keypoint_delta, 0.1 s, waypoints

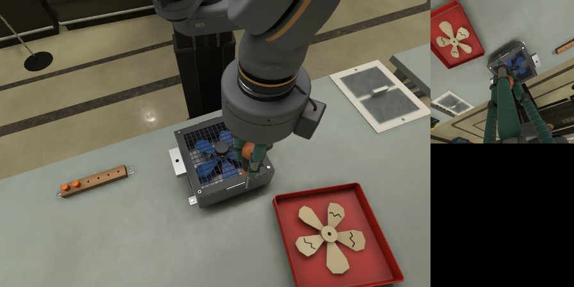R 49 400 197, 0 100 0, -86 0 -50, 31. Base. Camera 687, -4 86 50, 100 4 0

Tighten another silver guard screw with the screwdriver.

R485500500486500503514500497 B500500500
